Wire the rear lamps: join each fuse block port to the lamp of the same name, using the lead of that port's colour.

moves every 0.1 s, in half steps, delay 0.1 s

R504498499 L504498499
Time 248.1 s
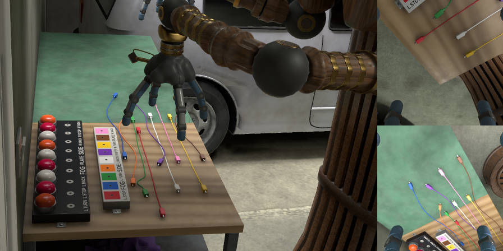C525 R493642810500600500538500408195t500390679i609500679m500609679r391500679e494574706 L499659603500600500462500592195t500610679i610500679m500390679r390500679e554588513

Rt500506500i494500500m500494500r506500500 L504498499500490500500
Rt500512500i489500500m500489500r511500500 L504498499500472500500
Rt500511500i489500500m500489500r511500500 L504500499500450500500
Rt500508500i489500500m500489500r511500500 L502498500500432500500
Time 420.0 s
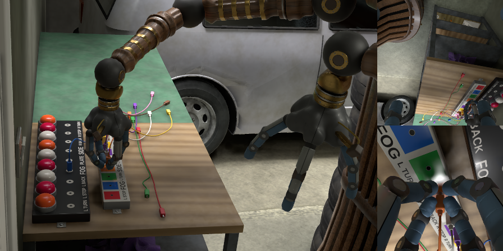C525 R458709625500600506441496580016t500482679i518500679m501518679r482499679e511610707 L571643511491598519465515407195t500610679i610500679m500390679r390500679e670571451

R502504500
R504504499
R502504500r517512490
R502506500
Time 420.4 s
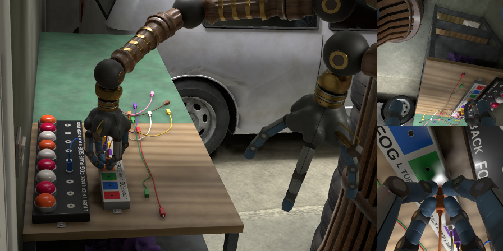C525 R458709625500600506441495580016t500482679i518500679m501518679r482499679e511611706 L571643512491598519465515407195t500610679i610500679m500390679r390500679e670571451

Rm487485491
R502508501
hold
R502508501
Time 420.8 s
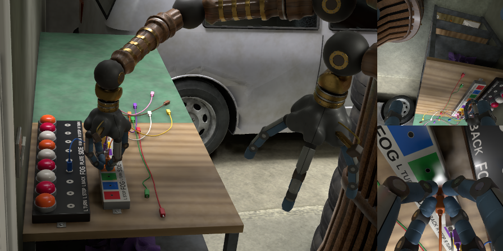C525 R458709624500600506441495580016t500482679i518500679m501518679r482499679e511611706 L571643511491598519465515407195t500610679i610500679m500390679r390500679e670571451

Rm486485492r517513491
R502510501
hold
Rm486484491
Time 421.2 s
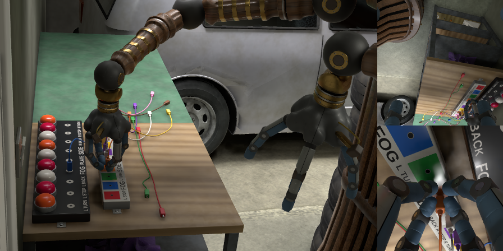C525 R458710624500600506441495580016t500482679i518500679m501519679r482499679e511611706 L571643511491598519465515407195t500610679i610500679m500390679r390500679e670571451

R503504503
Rr518514490
Rm485484491
hold
R500506502t500494500i506500500m485490491r511514490
R502506500t500489500i511500500m485497492r504514491
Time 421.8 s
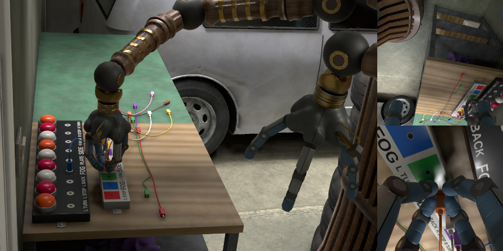C525 R458711624500600506441495580018t500481679i519500678m501519679r482499679e511612706 L571643511491598519465515407195t500610679i610500679m500390679r390500679e670571451

R501506498t500485500i515500500m485504493r497514492
R501502498m485505494r495513493e498500492
R502500500m488505496r495511496e495496489
R502498500m490503498r496509498
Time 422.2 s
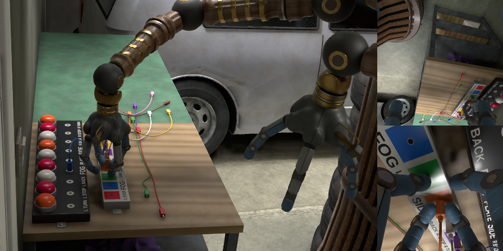C525 R458711623500600506441496580039t500468678i532500678m493528675r474506673e511612705 L571643511491598519465515407195t500610679i610500679m500390679r390500679e670571451

R500496500t500497501m491502499r497505500
R500494500m494501500r497502501
R500492500m496500501r498500502
R502488500m499500501r498499503
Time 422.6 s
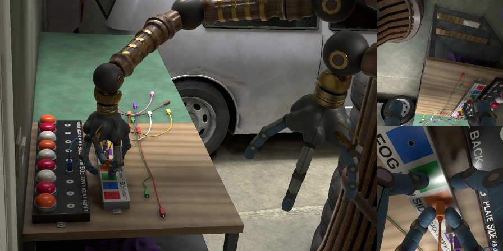C525 R458711622500600506441496580048t500466679i533500678m488533675r468510675e510611704 L571643512491598519465515407195t500610679i610500679m500390679r390500679e670571451

R502488500t500501500m501499502r499498503
Rm503499502r500496503
Rm504499502r500493502
Rm510500501r500493501
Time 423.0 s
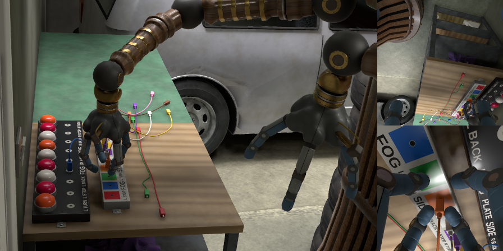C525 R458709622500600506441496580047t500466679i533500678m489533678r466506678e510610704 L571643512491598519465515407195t500610679i610500679m500390679r390500679e670571451

Rm509501501
R500492502494498499500m507501500
R503482503485496499500r500499500
R506464507478494501500m501500500
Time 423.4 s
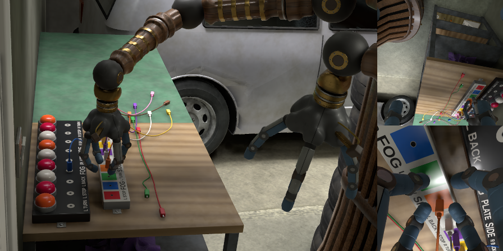C525 R458708622500600501440500580047t500467679i533500678m500534678r466501679e511611707 L571643511491598519465515407195t500610679i610500679m500390679r390500679e670571451

R510444508470492503500e524498573
R521428509466492504500e534498589
R542424513464490503500e543506595
R565448515463490501500e558530597
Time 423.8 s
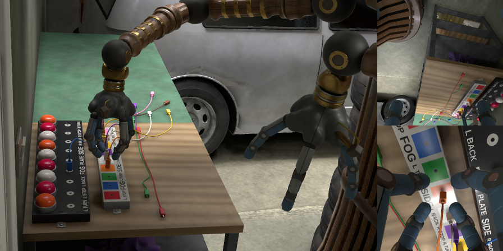C525 R463694622498597477434516574047t500467679i534500679m500534679r466500679e519610727 L571643512491598519465515407195t500610679i610500679m500390679r390500679e670571451

R583488519465490500500e572554594
R589526520465490500500e584578585
R584548517465490498500e593592572
R571556514464490496500e595596553
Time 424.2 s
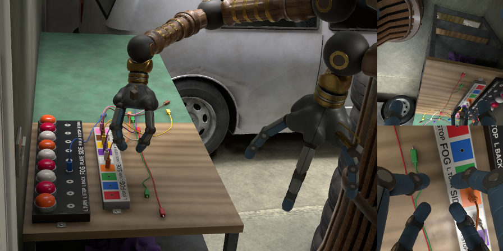C525 R480696625500588453429533562047t500467679i534500679m500534679r466500679e537625746 L571643512491598519465515407195t500610679i610500679m500390679r390500679e670571451

R554552512465490498500e591592536
R537542508468492497500e575576519
R522530505479494497500
R511516504487496499500
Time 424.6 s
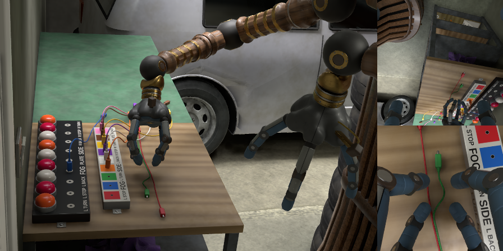C525 R489705626504576435426546549047t500467679i534500678m500534679r466500679e553641751 L571642512491598519465515407195t500610679i610500679m500390679r390500679e670571451

hold
hold
hold
R502510467506498501500t500505500i496500500m500496500r505500500
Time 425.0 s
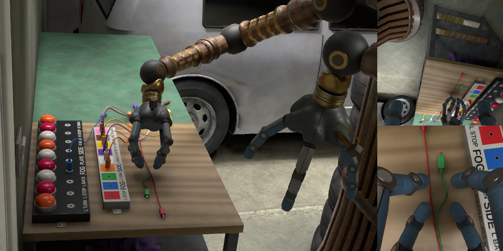C525 R489706626505574433426548547047t500467679i534500678m500534679r466500679e555643751 L571643512491598519465515407195t500610679i610500679m500390679r390500679e670571451

R506522431513498501500
R507528416515496501500t500505500i496500500m500496500r505500500e429492437
R506530422515496503500t500505500i496500500m500495500r505500500e436492437
R505528443t500505500i496500500r505500500e459502450
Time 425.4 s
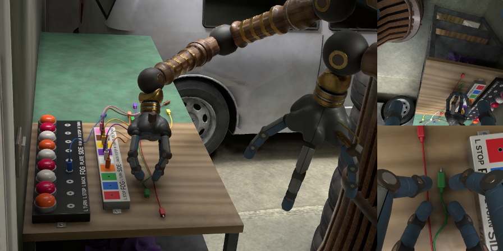C525 R490712610506580441424542550036t500473679i529500679m500529679r472500679e541641739 L570643511491598519465515407195t500610679i610500679m500390679r390500679e670571451

R505526468t500505500i496500500m500495500r505500500
R504518489t500505500i495500500m500495500r505500500
R504512499t500505500i495500500m500495500r505500500
R501506504t500505500i495500500m500495500r505500500
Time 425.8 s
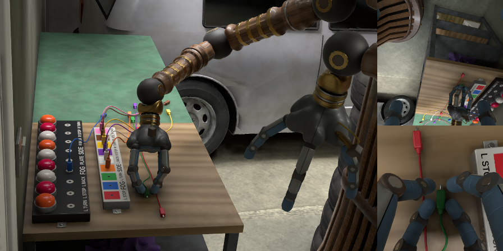C525 R491717605506581442424541550024t500479679i524500679m500523679r478500679e540644735 L571643512491598519465515407195t500610679i610500679m500390679r390500679e670571451

R501504504t500505500i495500500m500498500r505500500
Rt500505500i495500500m499501500r499501500
Rt500505500i495500500
Rt500505500i495500500
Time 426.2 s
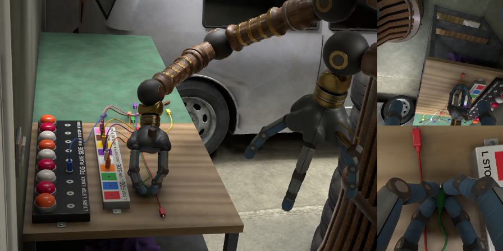C525 R491717606506581442424541550016t500485679i519500679m502521678r481498679e540644735 L571643512491598519465515407195t500610679i610500679m500390679r390500679e670571451

Rt500505500i495500500
Rt500506500i494500500
R500500502502500500500t500495500i502500500m499496501r503502501
R500492502510502500500t500491499m498495501
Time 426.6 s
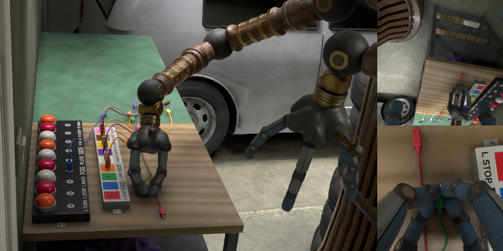C525 R491717605506581442424541550012t500489680i514500680m501521678r480499679e540644735 L571643512491598519465515407195t500610679i610500679m500390679r390500679e670571451

R500482502519502502500t500490498r504502500
R500466502527500502500t500496499m498495499
R499448504532500503500t500500501m497495498r504503498e435424468
R496436507534502504500t500502501r505503498e431412461
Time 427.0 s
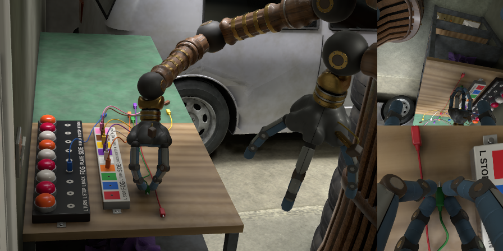C525 R490711606504591458424530558019t500481679i517500679m501519680r480499680e529632730 L571643512491598519465515407195t500610679i610500679m500390679r390500679e670571451

R492430508536502504500m497495498e433410450
R485428508536502504500e437410441
R481430507535502502500m496494497r506504497
R475434506535502502500
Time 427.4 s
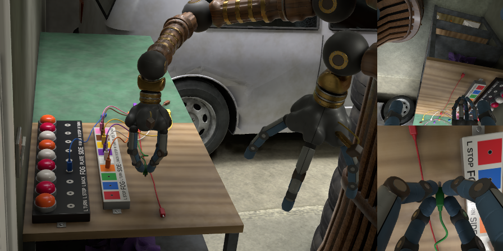C525 R487696609501599483425512565017t500482679i517500679m501519680r481499680e516613720 L571643511491598519465515407195t500610679i610500679m500390679r390500679e670571451

R465438506535502502500
R454448507537500501500m496494497
R446462505537500501500m495494496r506505496e464438402
R439486502536502504500r507505496e473458397
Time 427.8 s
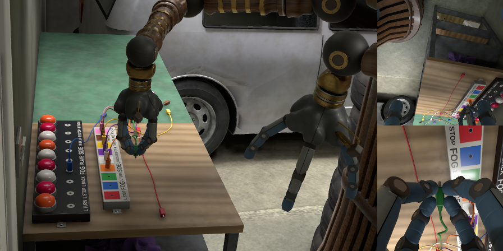C525 R477685611500599510425493566017t500482679i517500679m501519680r481499680e508598702 L571643512491598519465515407195t500610679i610500679m500390679r390500679e670571451

R438512500536502504500e482484391
R447536502535502502500e487500384
R459556502536502504500m494493496r507506496
R471562499536500504500
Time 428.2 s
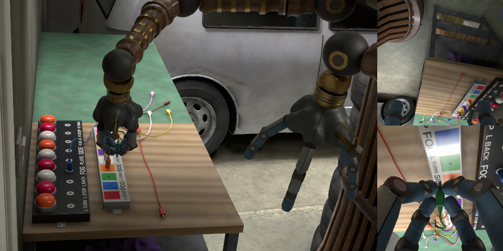C525 R465692611499593536427475563017t500482679i517500679m501519679r481499679e505598679 L571643512491598519465515407195t500610679i610500679m500390679r390500679e670571451

R481564498536500504500r508506496
R492560500536500504500
R498550500534500504500m493492496r508507496
R502536501525500502500
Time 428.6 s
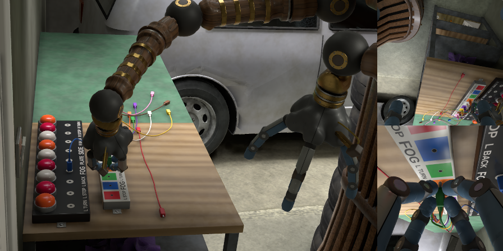C525 R462703611499581559428458555017t500482679i517500679m501519679r481499679e508607655 L571643511491598519465515407195t500610679i610500679m500390679r390500679e670570451

R503522503517500502500
R501510506509500502500
Rm493491496r509507496
Rm492491496r509508496
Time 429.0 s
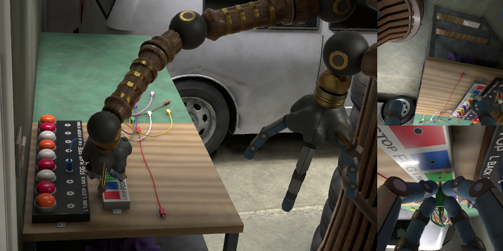C525 R461706611498575566428453552017t500482679i517500679m501519679r481499679e510610649 L571643512491598519465515407195t500610679i610500679m500390679r390500679e670570451

hold
hold
R502500501m492490495r510508495
R503504505
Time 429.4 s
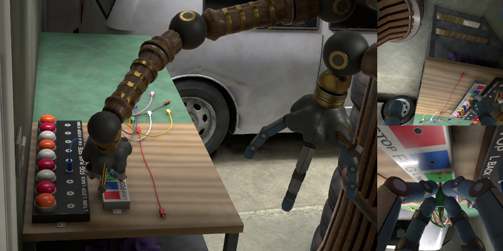C525 R462706611498575566428454552017t500482679i517500679m500519680r481499680e510610649 L571643511491598519465515407195t500610679i610500679m500390679r390500679e670570451

R504508509m492489495r511508495e503502495
R503510512498498500500
R500506510m492489494r511508494
R500504510500500500500
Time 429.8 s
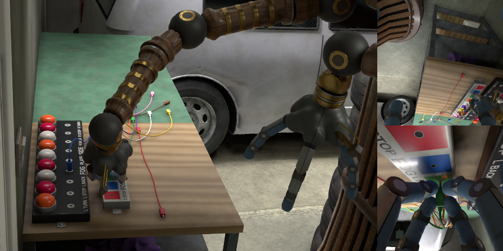C525 R462708613497576565428454551017t500482679i517500679m501519680r481499680e510610650 L571643512491598519465515407195t500610679i610500679m500390679r390500679e670570451

R502504508m492488494r512508494
R503506505m492488494r512508494
R503506503m492488493r512508493
R502504501494500499500
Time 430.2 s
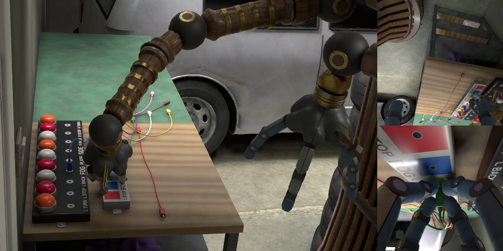C525 R462709614498576565428454551017t500482679i517500679m500519680r481499680e510611650 L571643511491598519465515407195t500610679i610500679m500390679r390500679e670570451

R501502498487500499500
R503502495482500500500m492487493r513508493
R504500493475500500500
R501496498469500499500m492486493e485486565
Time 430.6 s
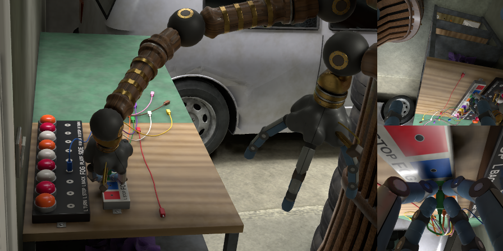C525 R462710612498583556428460556017t500483679i517500679m500519679r481500679e508610658 L571643512491598519465515407195t500610679i610500679m500390679r390500679e670570451

R500494502465500498500
R501492506462500497500r514508492
R502492508460500497500
R502494508461500499500m492485492r515509492e502504594
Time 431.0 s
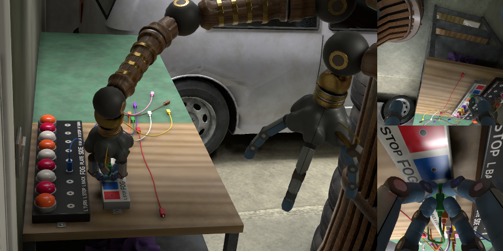C525 R462709611498595531427478565017t500483679i517500679m500519679r481500679e506608678 L571643512491598519465515407195t500610679i610500679m500390679r390500679e670571451

R502496508463502499500
R502496508467502498500
R501496506473500498500
R501498504483500498500r515509492
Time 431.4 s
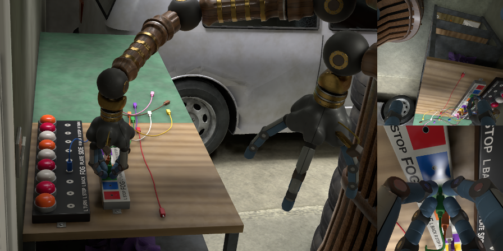C525 R462708612499600508427494568017t500483679i517500679m501519679r481500679e508610696 L571643512491598519465515407195t500610679i610500679m500390679r390500679e670571451

Rm491484492
Rm491484491r516509492
hold
Rm491484491r516509491
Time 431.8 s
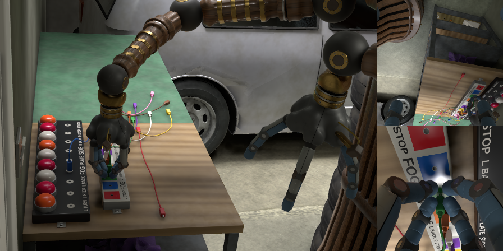C525 R462708611500600505427496569016t500483679i517500679m501519679r481500679e509611698 L571643511491598519465515407195t500610679i610500679m500390679r390500679e670571451

hold
R500496502504500501500m490483491
R502490500511500502500
R503484495521500501500m490483490
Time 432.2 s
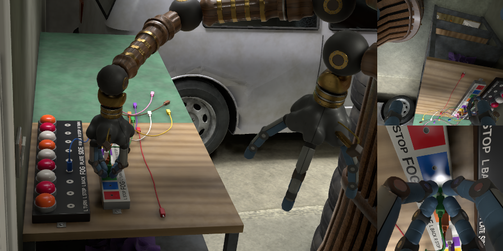C525 R462707611499600509427493569016t500483679i517500679m501518679r482499679e508609695 L571643512491598519465515407195t500610679i610500679m500390679r390500679e670571451

R502484493531500501500e486474415
R502488491533500500500m489484490e487474404
R501492494527500502500r516511491e493484419
R503496497523500501500e498496433
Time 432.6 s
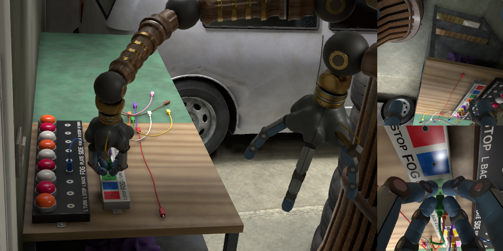C525 R462705610499595530428479566015t500483679i517500679m501518679r482498679e506605679 L571643511491598519465515407195t500610679i610500679m500390679r390500679e670571451

R502496500521500501500
R502498500521498501500
R502500500521498501500r516512491
R501502498519500502500m488484491
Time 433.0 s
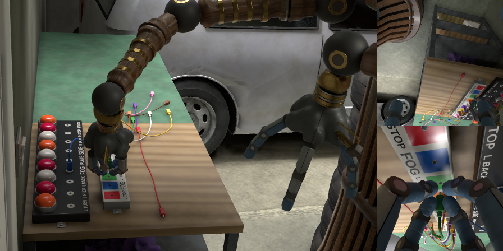C525 R462705610499589545427469561015t500483679i517500679m501518679r482499679e506605667 L571643512491598519465515407195t500610679i610500679m500390679r390500679e670571451

R501502498519500502500
R502504501523500503500m488484490r516513490
R501506506527500502500m488484490
R502504508523500501500
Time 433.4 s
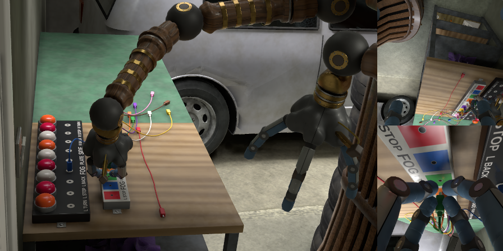C525 R462706611498581559428458555015t500483679i517500679m501518679r482499679e508608654 L571643511491598519465515407195t500610679i610500679m500390679r390500679e670571451

R504502507515500503500
R503500505509500502500m487484490
Rr516514490
R501498504
